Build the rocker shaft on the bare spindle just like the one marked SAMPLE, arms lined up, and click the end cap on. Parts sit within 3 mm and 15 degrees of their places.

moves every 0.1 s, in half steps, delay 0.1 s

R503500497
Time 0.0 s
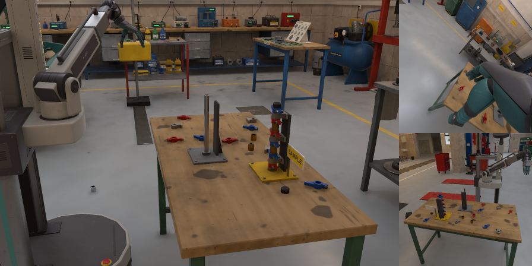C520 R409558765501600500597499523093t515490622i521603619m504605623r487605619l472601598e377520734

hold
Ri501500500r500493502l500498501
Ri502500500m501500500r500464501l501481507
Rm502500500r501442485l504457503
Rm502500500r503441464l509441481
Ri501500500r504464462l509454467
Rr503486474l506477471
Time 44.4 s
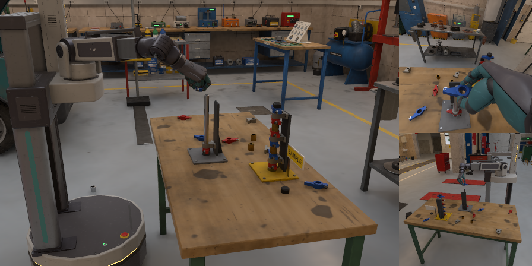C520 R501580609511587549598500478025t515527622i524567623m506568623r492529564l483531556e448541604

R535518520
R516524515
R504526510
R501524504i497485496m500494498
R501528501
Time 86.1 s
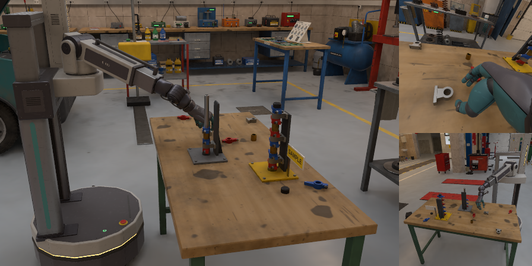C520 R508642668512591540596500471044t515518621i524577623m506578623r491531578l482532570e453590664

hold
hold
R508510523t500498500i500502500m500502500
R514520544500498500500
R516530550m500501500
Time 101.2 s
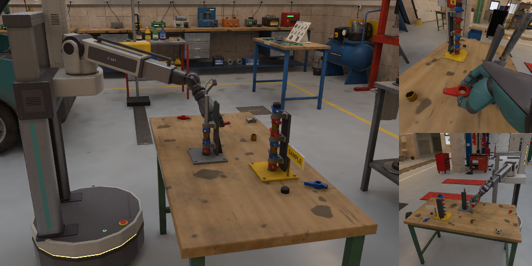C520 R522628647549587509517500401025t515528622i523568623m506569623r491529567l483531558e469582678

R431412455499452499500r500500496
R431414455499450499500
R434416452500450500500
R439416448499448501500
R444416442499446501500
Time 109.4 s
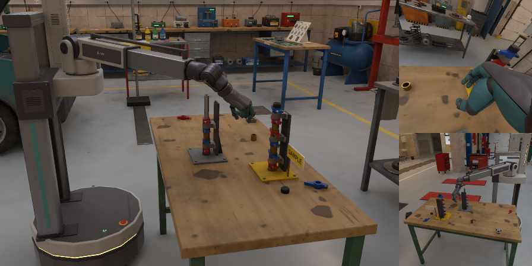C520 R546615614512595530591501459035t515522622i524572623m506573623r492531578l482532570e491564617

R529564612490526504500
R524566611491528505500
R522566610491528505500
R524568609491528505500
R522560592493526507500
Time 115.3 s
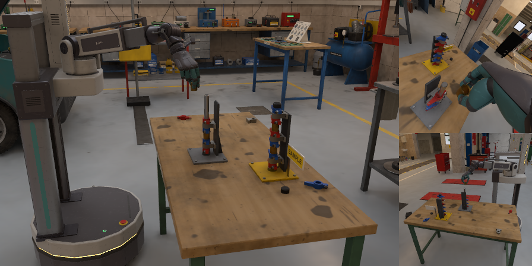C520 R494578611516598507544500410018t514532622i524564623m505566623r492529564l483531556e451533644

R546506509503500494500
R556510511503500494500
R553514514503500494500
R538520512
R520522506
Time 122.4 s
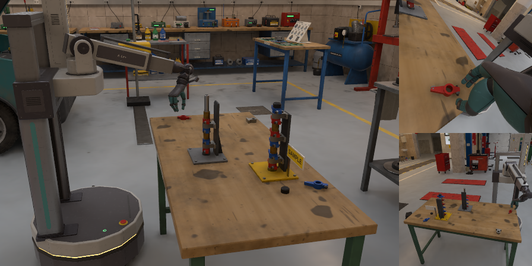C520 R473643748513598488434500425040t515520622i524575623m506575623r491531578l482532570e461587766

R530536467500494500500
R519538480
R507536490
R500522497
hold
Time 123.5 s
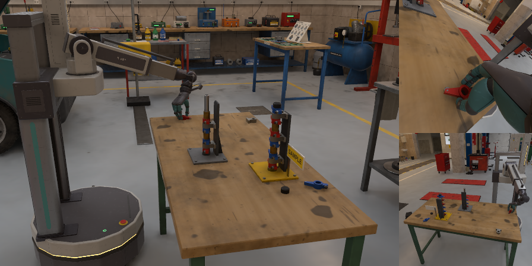C520 R478653742513598489437500423032t515524622i524571623m506571623r491531578l482532570e465595761

Rt500498500i500495500m500499500
Rt500501499i500499500m500496499
Rt501510497i499496499m500493498r500500498l501500499
Rt502520494i499493498m500490497r500499496l501499496
Rt502520493i499491497m499490496r500499496l502499496
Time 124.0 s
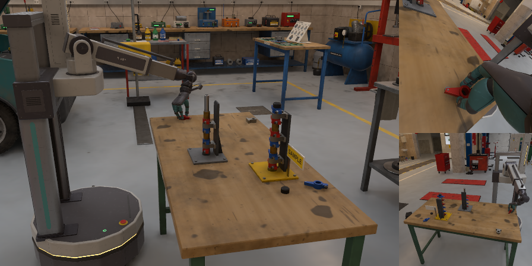C520 R478653742513598489437500423025t515527622i524565623m507568623r491531577l482532570e465595761

R501496499t501515495i499494498m499491497r500499496l502499496
R501476499r500499496l502500496
R503454497500498500500r500499496l501499496
R506444483500494500500i499494499r500499496l501499496
R510444464501490501500t501515495m500490496r500499496l501499496
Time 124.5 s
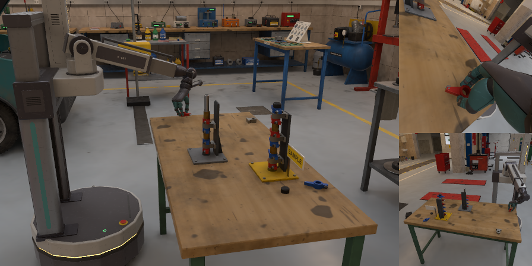C520 R478646742514598489438500422023t516528622i524564622m506568623r492529572l484530562e465591761

R518448434501482501500t501517494i499492498m500489496r500499496
R525450406501472501500t501519494i498491498m500488496r500499496
R529448389501466501500t501520493m500487495r500500496l500501499
R529444384500462503500r500500496
R528442382499460501500l500501499
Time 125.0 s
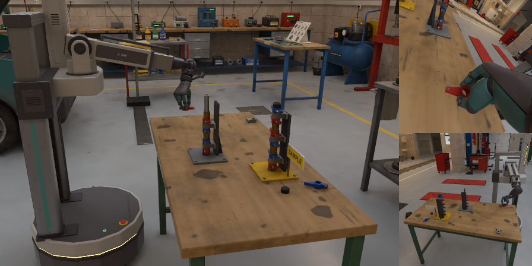C520 R484632720513599494457501410023t515528622i523564623m506568623r492528567l484530558e463578745

R526440384500460500500
R523440384499460501500
R522438382497458500500t501520493r500501497
R519438385499456499500
R518438383499454499500
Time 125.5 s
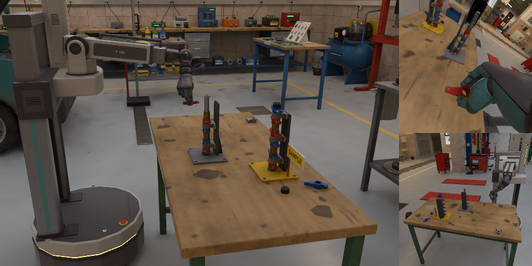C520 R490616690512599500493501400023t515528622i523564623m506568623r492529565l483531556e458565719

R516438382497454500500
R515438380496452498500
R514438382497450497500
R511440382499448496500
R511442382499448496500
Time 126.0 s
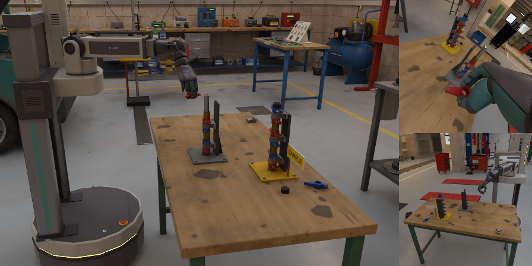C520 R493599659510599505537501407023t515528622i523564623m506568623r492529564l483531556e451551690

R511442379499446496500
R509446377499442496500
R508448376500440494500
R505454378502440496500
R504460383502440496500
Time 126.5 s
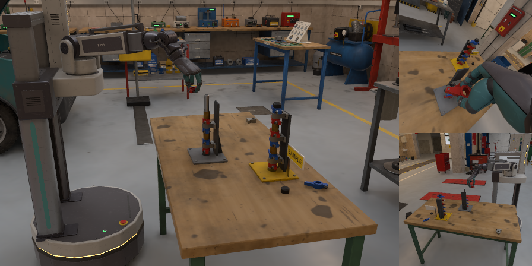C520 R494585627508599512579501438023t515528622i523564623m506568623r492529564l483531556e446540653

R503472402504448496500
R503480427504460496500
R505490461500478497500
R503496489
hold
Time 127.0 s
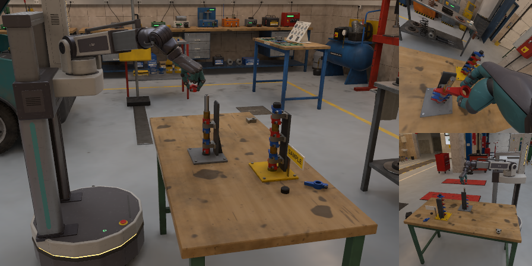C520 R494580607505599516595500470023t515528622i523564623m506568623r492529564l483531556e446534621

hold
Rt500520493
hold
R503500503
hold
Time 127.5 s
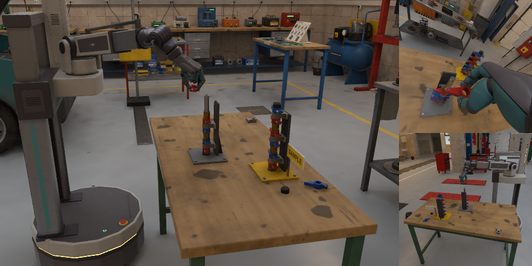C520 R494580608506599516595500470023t514528622i523564623m506568623r492529564l483531556e446534621

R503500503
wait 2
R524502511503498500500
R544504519504496499500
R558506525504494499500
R557508526504494499500
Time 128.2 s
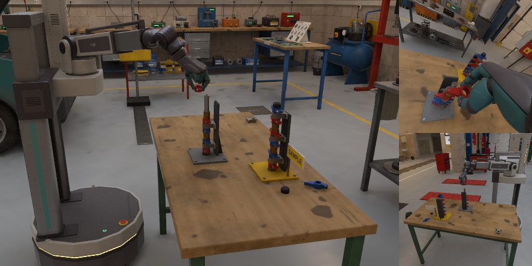C520 R500580610506598518596500471023t514528622i523564623m506568623r492529564l483531556e450535622

R540516523
R519524518
R505526512
R503524506500500500500
R501528501
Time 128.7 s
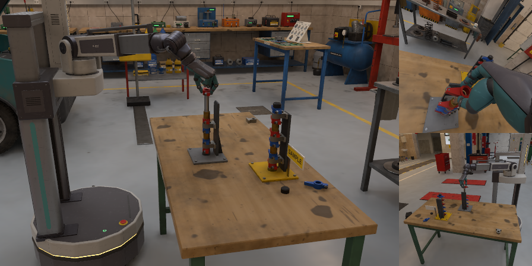C520 R507586615506598520596500473023t514528622i523564623m506568623r492529564l483531556e457539624

R501534501501500499500
R501540501506500497500t503520493i499492498
R500546500510500499500
R500546500510500499500
R500540500509500498500
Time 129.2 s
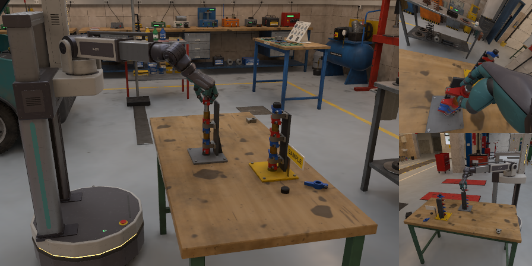C520 R507596615507597525596500474023t514528622i523564623m506568623r492529564l483531556e457548622

R501532501
R501526501
R501516501
hold
hold
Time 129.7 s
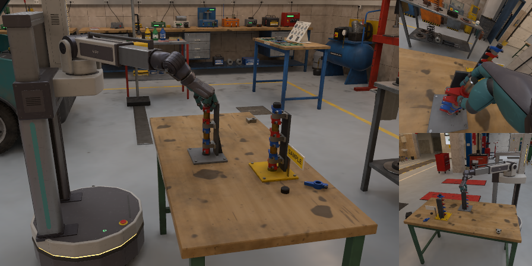C520 R507603615508596528596500474023t514528622i524564623m506568623r492529564l483531556e457555621

Rt501515495i499494498m500490496
Rt500505499i500498500m500497499r500500499
Rt500499500i500501500m500501500r500500499l500500499
Rr499500500l499500500
Rt500499500r499500500l500500501
Ri500501500m500501500r501500500l501500501
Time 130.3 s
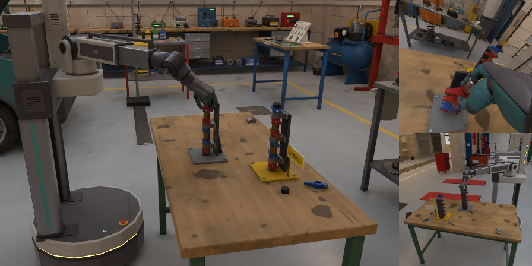C520 R507603615508596528596500474026t514526622i524565623m506570623r492529564l483531556e457555621

Rt500498500i500503500m500503500r501500500l501500500
Rt500496500i500504500m500504500
hold
Rt501498500i500503500m500500499r499501506l500499505
R501498501t501500500i500503500m500499500l500500509
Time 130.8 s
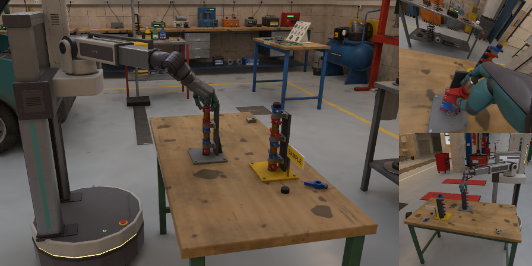C520 R507603615508596528596500474034t514523622i524569623m506574623r493529564l483531556e457555621

R501482501l500500506
R501466501r499501503l499502508
R499460493r499501503
R492464480r500501503l500501505
R485468457r500501503l501501504
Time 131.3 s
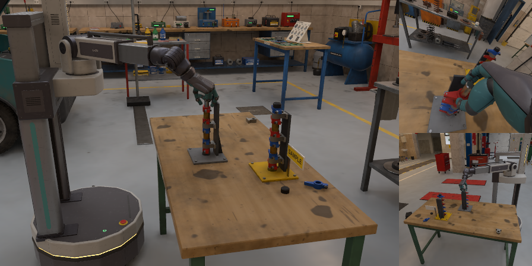C520 R507597614508596528596500474035t515523622i524572623m506573623r491531573l482531566e456550620

R480470443l500501502
R486470458500498500500r500500502l500501502
R498468486500494500500
R516464526499488501500
R529460558499482501500
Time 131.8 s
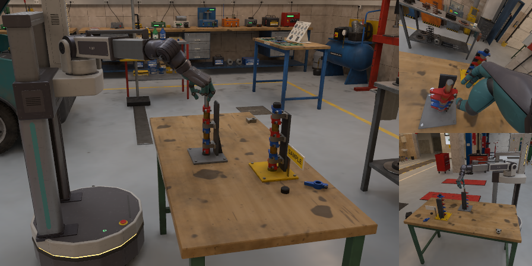C520 R503588604507596528597500475035t515523622i524572623m506573623r492532578l482532570e454543611

R534466591497476500500
R532478612499474501500
R529490623500472500500
R523502628500472500500
R517514625500474500500
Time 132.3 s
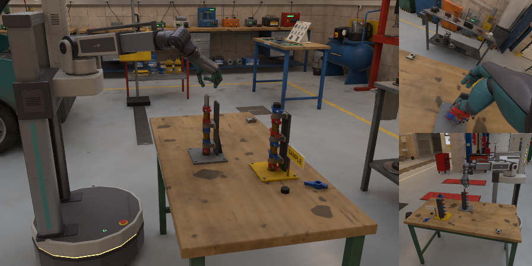C520 R511581628501596527600500497035t515523622i524572623m506573623r492532578l482532570e463536627

R514522628500476500500
R510530626500476500500
R509534625500476500500
R509536625501476499500
R506538622501478499500
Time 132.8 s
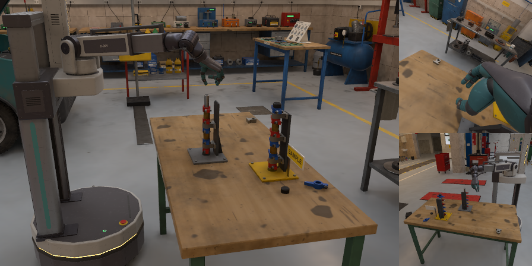C520 R514587661495597525598500519035t515523622i524572623m506573623r492532578l482532570e468541651

R503540622500478500500
R503542622501478501500
R503544619501480501500
R503546619501480499500
R502546618501480499500
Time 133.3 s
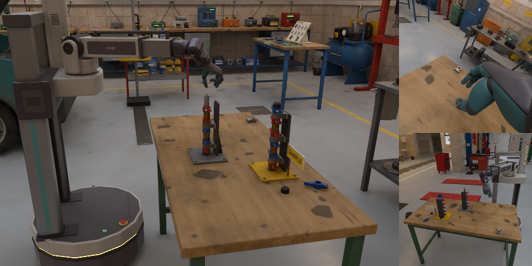C520 R515598694489597524592501539035t515523622i524572623m506573623r492532578l482532570e472550675

R501546619500480500500
R502546620500480500500
R501546619501480499500
R501546619503478500500
R501548619501478501500
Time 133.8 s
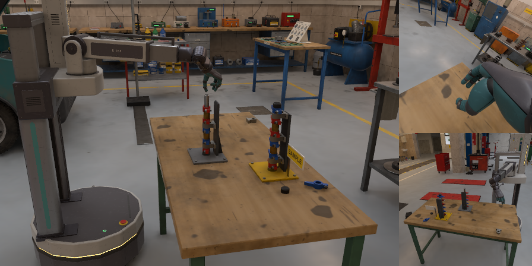C520 R515610726486597521583500556035t515523622i524572623m506573623r492532578l482532570e476561699

R502546618500480500500
R499546617501480499500
R499546620501480499500
R501546619501480499500
R501542619501480499500
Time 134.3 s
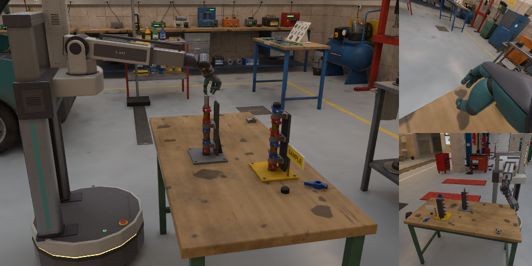C520 R514623758482597518570501571035t515523622i524572623m506573623r492532578l482532570e482571724

R501542619503480500500
R502542623501480501500
R505538621500480500500
R505536621501478499500
R503534622503478500500
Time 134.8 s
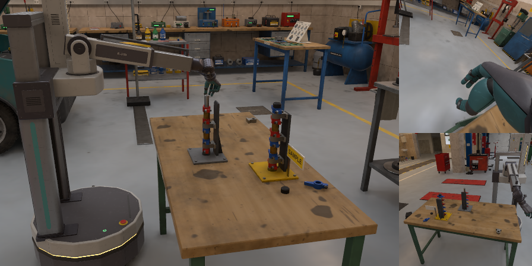C520 R514634790478597513555501583035t515523622i524572623m506573623r492532578l482532570e490581751

R505530618503480500500
R507524611501480499500
R507518594501482499500
R504514570501488499500
R504508534501494501500
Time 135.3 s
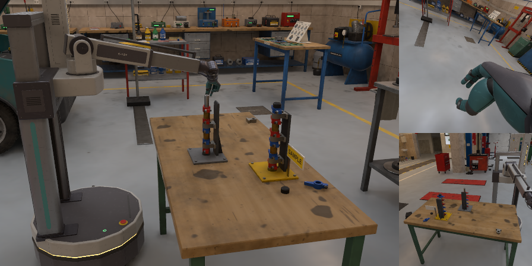C520 R515641821476597509538501592035t515523622i524572623m506573623r492532578l482532570e498588778

hold
R501498499
hold
hold
hold
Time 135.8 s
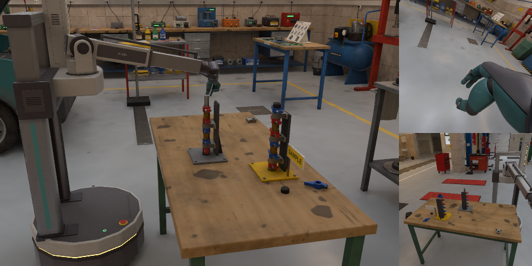C520 R515642825475596509536500593035t515523622i524572623m506573623r492532578l482532570e500589782

R502500496
R503498494
R502498496
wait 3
B501499500
B503494500
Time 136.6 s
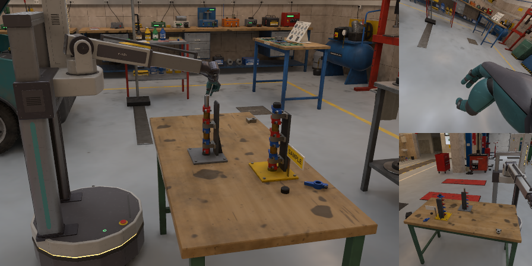C520 R515642825475596509536500593035t515523622i524572623m506573623r492532578l482532570e500589781

B506486500
B510477499
B514470499
B517462499
B519456499
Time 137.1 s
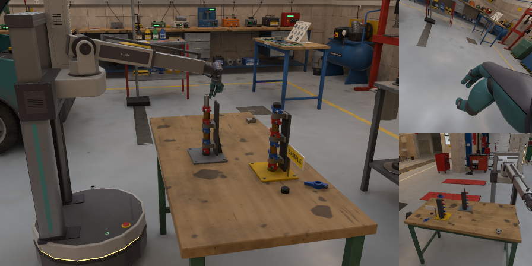C520 R521642816475597509536500593035t515523622i524572623m506573623r492532578l482532570e506589773

B522450499
B525445499
B527441499
B528437499
B529436499
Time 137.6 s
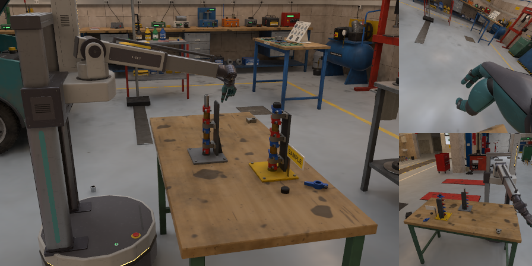C520 R540642792475597509536500593035t515523622i524572623m506573623r492532578l482532570e524589748

B530434499
B529435499
B528437499
B528438499
B526442499
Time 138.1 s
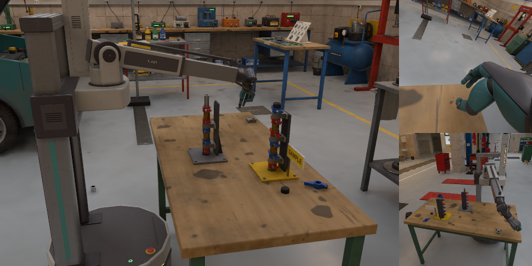C520 R563642761475596509536500593035t515523622i524572623m506573623r492532578l482532570e547589718

B524447499
B521453499
B519457499
B516464499
B512473499
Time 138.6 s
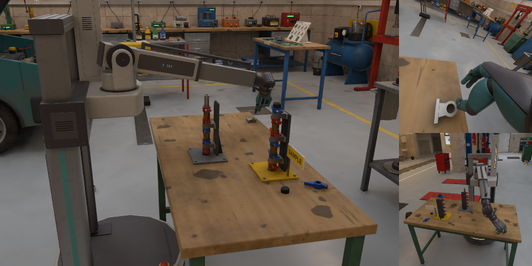C520 R581642736475596509537500593035t515523622i524572623m506573623r492532578l482532570e565589693

B508481499
B505489500
hold
hold
hold
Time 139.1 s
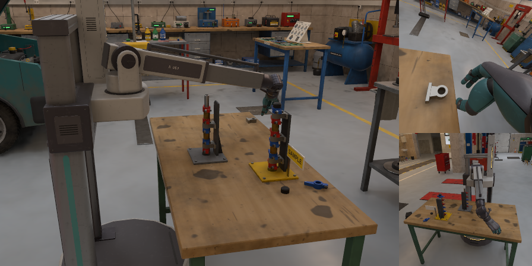C520 R587642727475596510537500593035t515523622i524572623m506573623r492532578l482532570e571589685

hold
hold
R484504501t500497500i500503500m501503500
R464510506t500494500i500507500m501506500
R450514508t500494500
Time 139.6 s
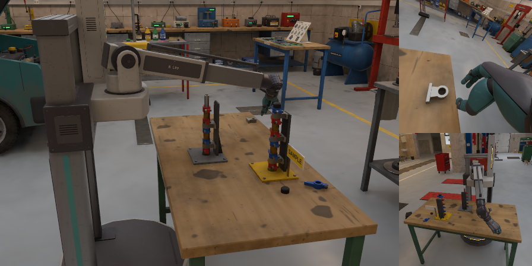C520 R586643728475596509537500593036t515522622i524573623m506573623r492532578l482532570e570589685

R449518506
R462526505
R479534503500500500500
R490536501
R499528499
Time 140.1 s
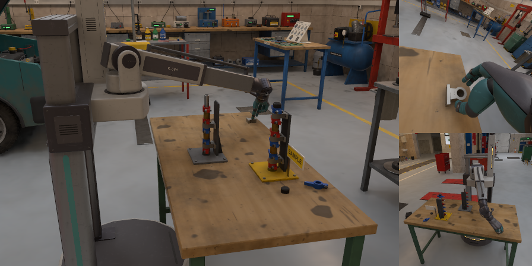C520 R575649730476597509537500593047t515516622i524579623m507579623r492532578l482532570e559594686

R501516499
hold
hold
hold
Rt500505500i500496500m500496500
Rt500508500i500493500m500492500
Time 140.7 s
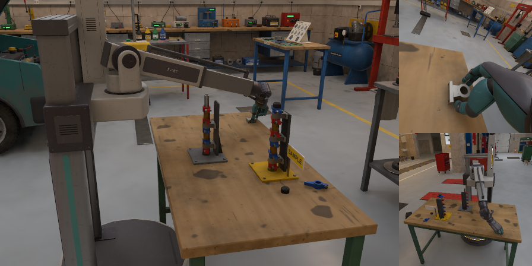C520 R575653730476597509537500593047t515517622i524579623m507579623r492532578l482532570e559598687

Rt500511500i500490500m500489500
Rt500511500i500490500m500489500
Rt500509500i500490500m500494500
Rt501503498i499500499m499497498
Rt501511496i499498499m499493497r500499496l501499498
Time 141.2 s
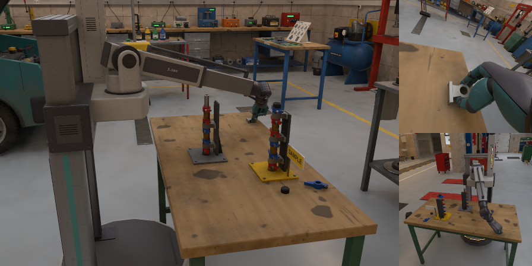C520 R575653730476597509537500593028t515525623i524568623m507569624r492532578l482532570e559598687

Rt502519492i498494498m499489495l502499496
R500488497t502520493i499492498r500499496
R500470497t502520493i499490498m500487495r500499496l502500496
R501456499t501519494m500487496r500499496l501500496
R501448499r500499496l501499496
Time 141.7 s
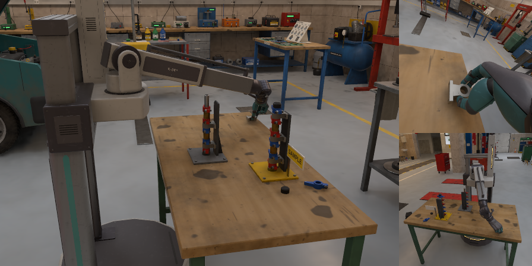C520 R574649730476597509537500593027t516527621i524569623m506568623r492530573l483531565e559596686

R501458499r500499496l501499496
R500480497t501520493r500499496l501500496
R501494499r500499496
Rr500499496l500500498
hold
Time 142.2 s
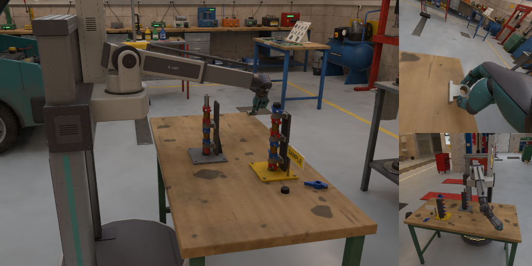C520 R575642730476597509537500593027t515526622i524568623m506568623r492529567l484531559e559589686

Rr500500497l500500499 B497500500
B489502500
B478505500
Rr500501498 B467508500
B457510500
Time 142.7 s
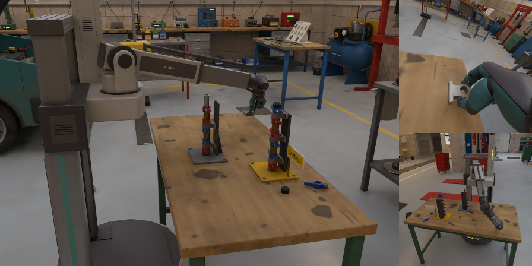C520 R568643730475596509537500593027t515526622i524568623m506568623r492528565l483531557e554589686

B448512500
B441513500
B437514500
B434515500
R499498499 B435515500
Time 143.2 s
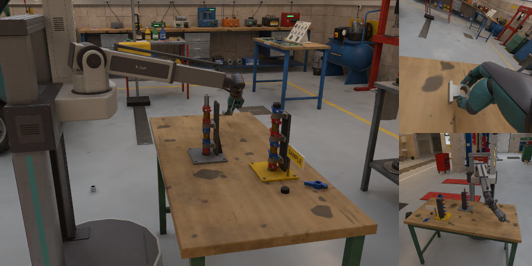C520 R538643731476597509537500593027t515526622i524568623m506568623r492529564l483531557e525589687

B440514499
B444512499
B452510500
B462509500
B473507500
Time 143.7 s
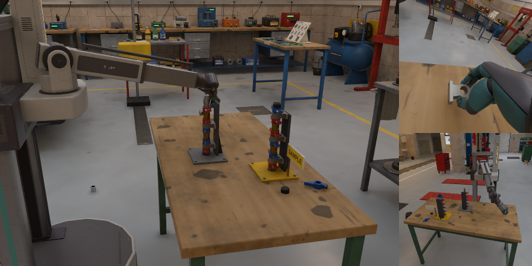C520 R507642731476597509537500593027t515526622i524568623m506568623r492529564l483531557e494589687

B484504500
hold
hold
hold
Rt500520493r499500498
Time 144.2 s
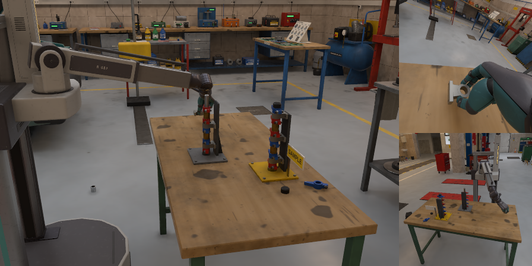C520 R502643731476597509537500593027t515526622i524568623m506568623r492529564l483531557e486589687

hold
hold
hold
R502490485500514500500
R501478469500528500500
